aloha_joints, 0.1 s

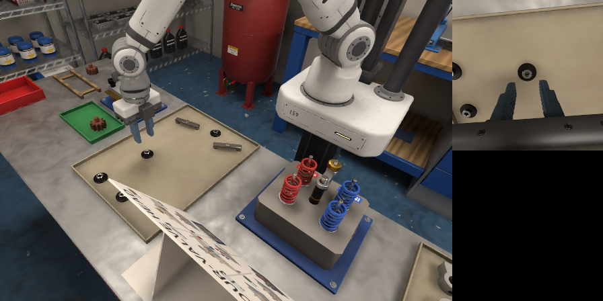R joints 34 44 98 1 37 56, 526 -314 80, 0 0 -100, -100 1 0, 32. Torso joints 544. Base. Camera 841 207 570, -59 -44 -68, -64 77 6
[0.595, 0.773, 1.714, 0.009, 0.652, 0.978, 0.29, 0.544, 0.000, 0.000, 0.000]

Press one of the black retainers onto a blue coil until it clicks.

[0.594, 0.791, 1.710, 0.009, 0.637, 0.980, 0.29, 0.544, 0.000, 0.000, 0.000]
